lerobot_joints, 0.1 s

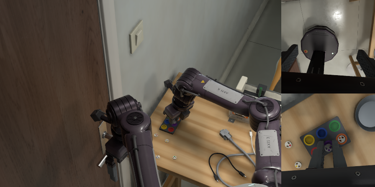R joints 97 63 -105 64 -68 2 106, 587 -524 36, 27 -7 -96, -23 -97 0, 14. L joints 166 -12 -138 76 -17 85 -154, 437 -81 386, 0 0 -100, 0 -100 0, 110. Torso joints 627. Camera -73 463 1439, 44 -53 -73, -79 -61 -4
{"right_j1.pos": 97.0, "right_j2.pos": 62.8, "right_j3.pos": -104.9, "right_j4.pos": 64.3, "right_j5.pos": -68.1, "right_j6.pos": 2.0, "right_j7.pos": 106.1, "right_grip.pos": 13, "left_j1.pos": 165.5, "left_j2.pos": -11.6, "left_j3.pos": -137.9, "left_j4.pos": 76.1, "left_j5.pos": -17.1, "left_j6.pos": 85.2, "left_j7.pos": -153.8, "left_grip.pos": 100, "t1.pos": 626.7}

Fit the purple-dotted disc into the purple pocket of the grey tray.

{"right_j1.pos": 95.9, "right_j2.pos": 62.6, "right_j3.pos": -104.9, "right_j4.pos": 64.0, "right_j5.pos": -67.1, "right_j6.pos": 2.0, "right_j7.pos": 106.1, "right_grip.pos": 10, "left_j1.pos": 165.5, "left_j2.pos": -11.6, "left_j3.pos": -137.9, "left_j4.pos": 76.1, "left_j5.pos": -17.1, "left_j6.pos": 85.2, "left_j7.pos": -153.7, "left_grip.pos": 100, "t1.pos": 626.7}
